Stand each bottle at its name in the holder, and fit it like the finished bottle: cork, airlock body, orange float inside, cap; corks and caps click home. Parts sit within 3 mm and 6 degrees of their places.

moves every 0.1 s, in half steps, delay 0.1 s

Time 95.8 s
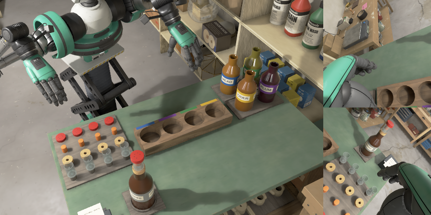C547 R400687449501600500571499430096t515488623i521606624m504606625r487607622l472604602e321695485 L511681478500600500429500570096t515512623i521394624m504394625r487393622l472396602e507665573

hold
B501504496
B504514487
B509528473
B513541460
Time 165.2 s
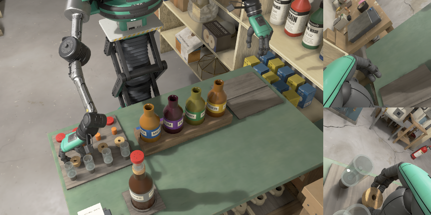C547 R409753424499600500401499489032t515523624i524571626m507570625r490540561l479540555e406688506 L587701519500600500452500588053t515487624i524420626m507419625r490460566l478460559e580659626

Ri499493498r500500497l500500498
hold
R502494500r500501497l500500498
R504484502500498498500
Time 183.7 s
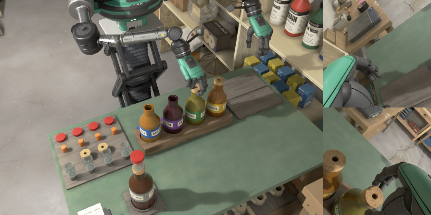C547 R523709474502600501558500419047t515516625i524578626m506578625r490540559l478541552e423671503 L587701519500600500452500588053t515487624i524420626m507419625r490460566l478460559e580659626

Rr500500503l501499506
Rr500500502
Rr500500502l500499504
Rr500500502l500500502
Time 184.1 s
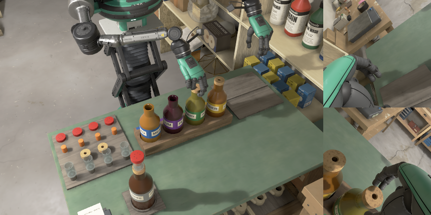C547 R523708474502600501558500419049t515515625i524579626m506579625r490540564l478539559e423671503 L587701519500600500452500588053t515487624i524420626m507419625r490460566l478460559e580659626

Rr500500502
Rr500500502
Rr500500502
hold
R500494500
R498486500
R488474493500504500500e492482496
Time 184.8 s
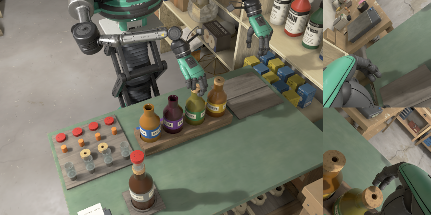C547 R523707474502600501558500419049t515515625i524579626m506579625r490540566l479539559e423671503 L587701519500600500452500588053t515487624i524420626m507419625r490460566l478460559e580659626

R471464484500512500500
R445460473500520500500
R420466464500528500500
R402478455500534502500
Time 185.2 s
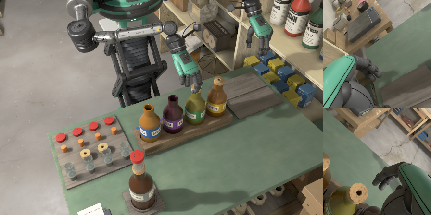C547 R514700469502600500548499412049t515515625i524579626m506579625r490540566l479539559e417668501 L587701519499600500452500588053t515487624i524420626m507419625r490460566l478460559e580659626

R394490452500534502500e428494492
R390500454502534502500e424496496
R390510456502532502500e422500500
R390518458502532502500
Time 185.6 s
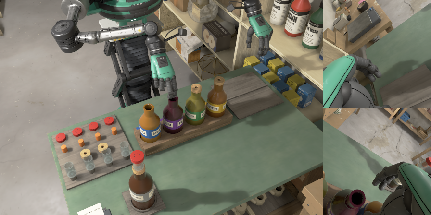C547 R492700460502600500526500403049t515515625i524579626m506579625r490540566l479539559e402667501 L587701519499600500452500588053t515487624i524420626m507419625r490460566l478460559e580659626

R392526458500530502500
R394532460500530502500
R394540462500530502500
R398546465500530502500e435510519
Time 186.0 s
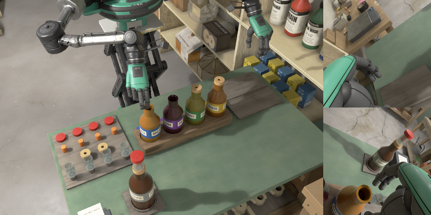C547 R471706453501600500505500400049t515515625i524579626m506579625r490540566l479539559e388670503 L587701519500600500452500588053t515487624i524420626m507419625r490460566l478460559e580659626

R400552465500530502500e443510519
R406560467500528502500e449510519
R408570469500528502500
R413574471500528500500
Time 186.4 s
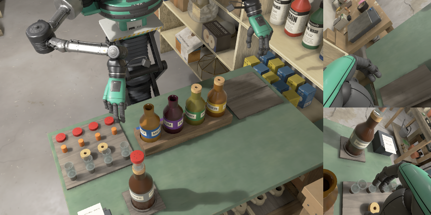C547 R451718446500600500485500401049t515515625i524579626m506579625r490540566l479539559e377672507 L587701519500600500452500588053t515487624i524420626m507419625r490460566l478460559e580659626

R419582474500530500500
R429584476500528502500
R439584481500526502500
R455572486500520502500
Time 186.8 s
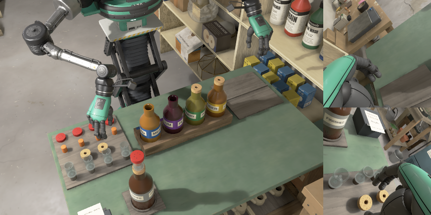C547 R437734441500600501466501406049t515515625i524579626m506579625r490540566l479539559e373677510 L587701519500600500452500588053t515487624i524420626m507419625r490460566l478460559e580659626

R468552490500514500500
R484528495498508500500
R492510498
hold
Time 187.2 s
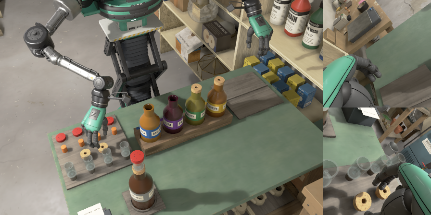C547 R432742440500600500460500409049t515515625i524579626m506579625r490540566l479539559e372679511 L587701519500600500452500588053t515487624i524420626m507419625r490460566l478460559e580659626

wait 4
R502498502
hold
hold
hold
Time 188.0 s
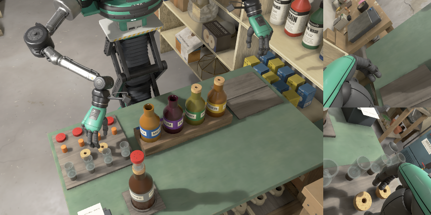C547 R433742440500600500460500408049t515515625i524579626m506579625r490540566l479539559e373679511 L587701519500600500452500588053t515487624i524420626m507419625r490460566l478460559e580659626

R500512500e502496498
R500526500
R500540500
R500548500t500502500i500498500m500498500
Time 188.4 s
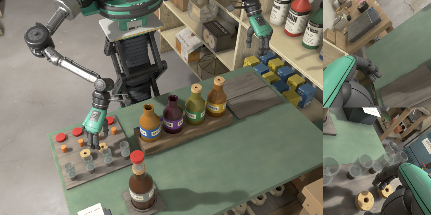C547 R433745440500600500460500409049t515515625i524579626m506579625r490540566l479539559e373679511 L587701519500600500452500588053t515487624i524420626m507419625r490460566l478460559e580659626

R500542500t500505500
R500528500t500502500
hold
R500504502
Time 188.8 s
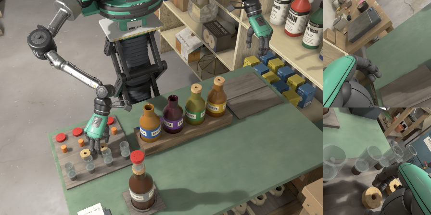C547 R433753440500600500460500409044t515518625i524577626m506577625r490540566l479539559e375682511 L587701519500600500452500588053t515487624i524420626m507419625r490460566l478460559e580659626

hold
Rt500505500i500494500m500495500
hold
Rt500505500i500494500m500495500
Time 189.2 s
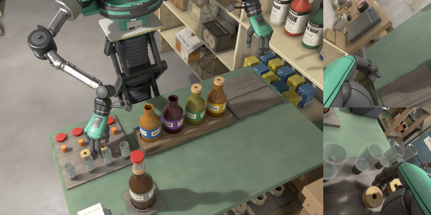C547 R433753440500600500460500409038t515520625i524573626m506573625r490540566l479539559e375683511 L587701519500600500452500588053t515487624i524420626m507419625r490460566l478460559e580659626

Rt500505500i500494500m500495500
Rt500500499i500499500m500495500
Rm500495500
Rt500506499i500496499m500499499
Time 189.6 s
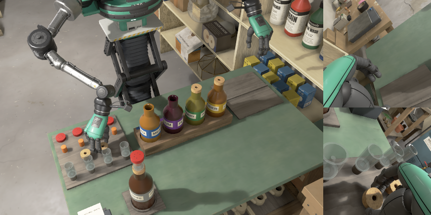C547 R433753440500600500460500409035t515520625i524571626m506570626r490540566l479539559e375683511 L587701519500600500452500588053t515487624i524420626m507419625r490460566l478460559e580659626

Rt501513498i499493498m500498498r500500497l500500498
Rt501511499i500495499m500499499l501500497
Ri499495499m500497499r500500497
Rt501510498i499494499m500496499r500500497l501501498
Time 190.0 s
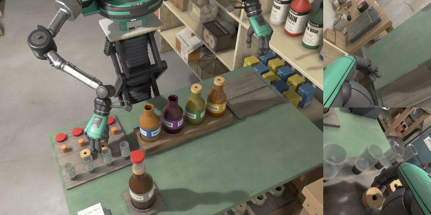C547 R433753440500600500460500409033t515522624i524570626m506570625r490540563l479539557e375683511 L587701519500600500452500588053t515487624i524420626m507419625r490460566l478460559e580659626

Rr500500497l500500498
Rr500500497l500500498
Rt501510498r500500497l500500498
Rl500501498
R500498500t501511498i499493499m500495499r500501497l500501498
R502490502l500501498
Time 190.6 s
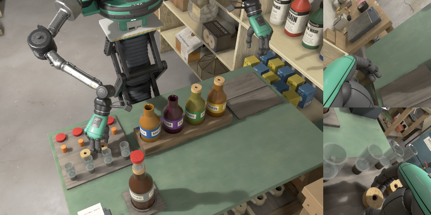C547 R433753440500600500460500409032t515523624i524570626m506570625r490540559l479540553e375682511 L587701519500600500452500588053t515487624i524420626m507419625r490460566l478460559e580659626

R506476506500496500500l500501498
R513452519500490500500t501512498i499493498r499501499
R522432533502486500500
R534416546502480500500m500495498r499502499
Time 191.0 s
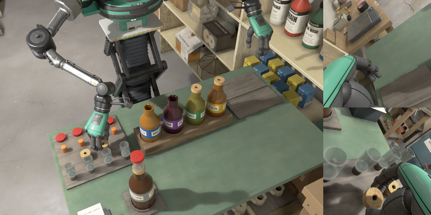C547 R434746442500600500464500407032t515522624i524570626m506570625r490541557l478542551e372680512 L587701519500600500452500588053t515487624i524420626m507419625r490460566l478460559e580659626

R545408552500474500500t502514497i499492498e486468499
R557408555500472500500e494468496
R565410554502472500500
R573416550502472500500
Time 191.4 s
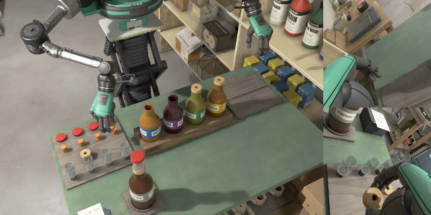C547 R444729453500600500480499402032t515523624i524569625m506570625r490543556l478542551e371674511 L587701519500600500452500588053t515487624i524420626m507419625r490460566l478460559e580658626

R580418544502470500500
R586424541502470500500
R590428537502470500500
R597434529500468498500e562480473
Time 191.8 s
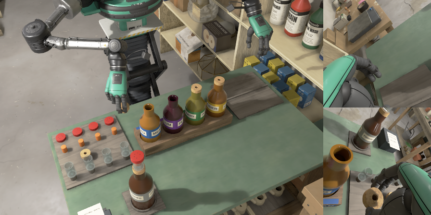C547 R460713461499600500500500400032t515523624i524569625m506570625r490543556l478542551e379672507 L587701519500600500452500588053t515487624i524420626m507419625r490460566l478460559e580658626

R603440521500468498500e569476474
R608450512500466500500
R610458502500464500500
R607470490500464498500
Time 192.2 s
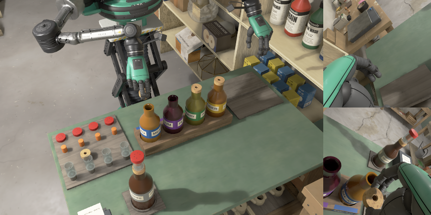C547 R478703465499600500520500402032t515523624i524569625m506570625r490543556l478542551e389668503 L587701519500600500452500588053t515487624i524420626m507419625r490460566l478460559e580659626

R595482481500466498500
R569492480500474498500
R543500484500484498500
R519502491498492498500
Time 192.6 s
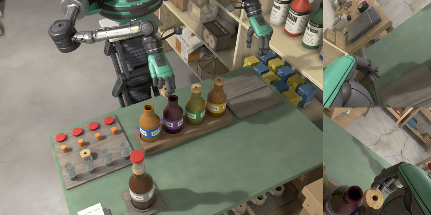C547 R498698462499600501543501410032t515523624i524569625m506570625r490543556l478542551e405667501 L587701519500600500452500588053t515487624i524420626m507419625r490460566l478460559e580659626

hold
R500500500
hold
hold
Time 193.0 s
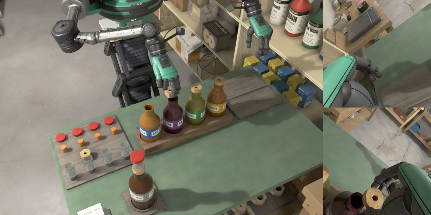C547 R499698461500600500545500411032t515523624i524569625m506570625r490543556l478542551e406667501 L587701519500600500452500588053t515487624i524420626m507419625r490460566l478460559e580659626

R500502500
R502506502
R506510506502500500500
R507514510502500498500
R509518511
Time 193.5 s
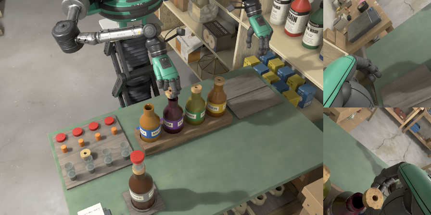C547 R500699461500600500545500411032t515523624i524569625m506570625r490543556l478542551e406668501 L587701519500600500452500588053t515487624i524420626m507419625r490460566l478460559e580659626

R508520508
R506522506
R502522504
R500522502
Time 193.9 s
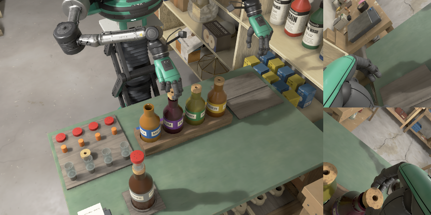C547 R502704463501600501545501411032t515523624i524569625m506570625r490543556l478542551e407670501 L587701519500600500452500588053t515487624i524420626m507419625r490460566l478460559e580659626

R500520502
R500516500
R500510500
hold
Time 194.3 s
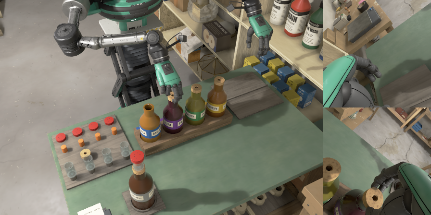C547 R502708463501600501545500411032t515522624i524569625m506569625r490543556l478542551e407672501 L587701519500600500452500588053t515487624i524420626m507419625r490460566l478460559e580659626

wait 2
Rt501507499i499496499m500497499
Rt500501500i500501500m500500501
Rt500499500m500501500
Rt500498500i500502500m500502500
R498504500t500498500i500502500m500502500
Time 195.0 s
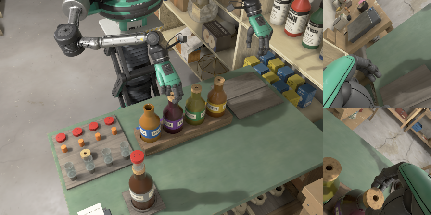C547 R502708463501600501545500411035t515521625i524571625m507571625r490543556l478542551e407672501 L587701519500600500452500588053t515487624i524420626m507419625r490460566l478460559e580659626

Rt500497500i500503500m500503500
Rt500494500i500507500m500507500r500500503l500500502
Rr500499504l500499503
Rt500497500r500498507l501497504
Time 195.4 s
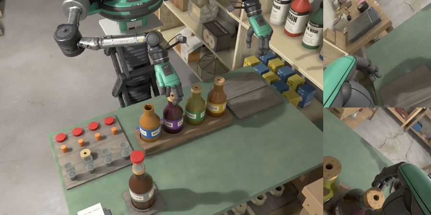C547 R502708463501600501545500411046t515516625i524577625m507577625r490542558l478541553e406672501 L587701519500600500452500588053t515487624i524420626m507419625r490460566l478460559e580659626

Rl501498505
Rr500500504l500500503
Rr500500502l500500503
Rr500500502
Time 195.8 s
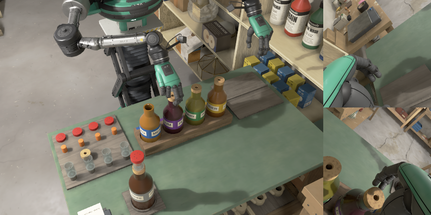C547 R502708463501600501545500411049t515515625i524579625m507579625r490541564l478539558e406672501 L587701519500600500452500588053t515487624i524420626m507419625r490460566l478460559e580659626

Rl501499502
hold
Rr500499501
hold
R500498500
R500490500e500488498
R496482498500502500500
R479472489500508500500
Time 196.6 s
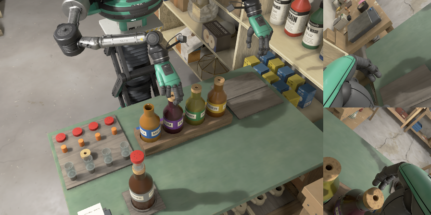C547 R502707463501600501545500410049t515515625i524579625m507579625r490540566l479539559e406670501 L587701519500600500452500588053t515487624i524420626m507419625r490460566l478460559e580659626

R459468478500516500500
R432476466500524500500
R410490457500530500500
R394506454500532500500
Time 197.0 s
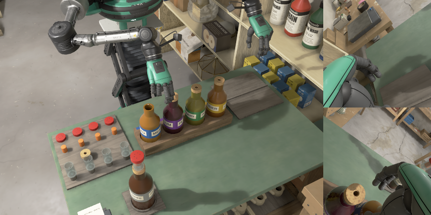C547 R490702457501600501531500405049t515515625i524579625m507579625r490540566l479539559e399669501 L587701519499600500452500588053t515487624i524420626m507419625r490460566l478460559e580659626

R390518456500532502500e429500510
R390528460500530502500e429500514
R392530462500528502500
R392538464500528502500
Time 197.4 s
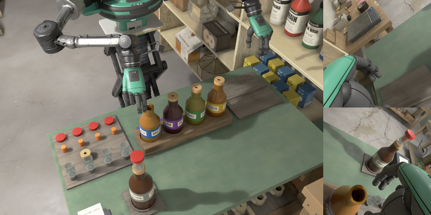C547 R468707449501600500510500401049t515515625i524579625m507579625r490540566l479539559e385670504 L587701519500600500452500588053t515487624i524420626m507419625r490460566l478460559e580659626

R394542466500526502500
R396548466500526500500
R398552469500526500500
R399558471500526502500e455504524
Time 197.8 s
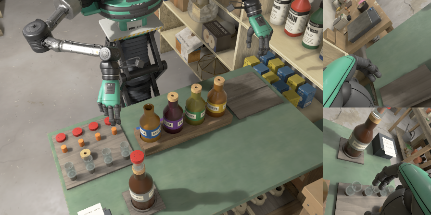C547 R447716443501600500492500400049t515515625i524579625m507579625r490540566l479539559e373672509 L587701519500600500452500588053t515487624i524420626m507419625r490460566l478460559e580659626

R401562471500526502500
R406566469500528502500
R411572471500528500500
R421574472500526500500
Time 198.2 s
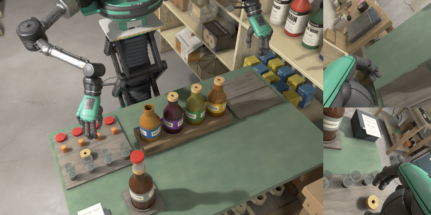C547 R430728438500600501476501403049t515515625i524579625m507579625r490540566l479539559e367673513 L587701519500600500452500588053t515487624i524420626m507419625r490460566l478460559e580658626

R431570476500524502500
R453554483498520502500
R473534489498512502500
R488516495500506500500
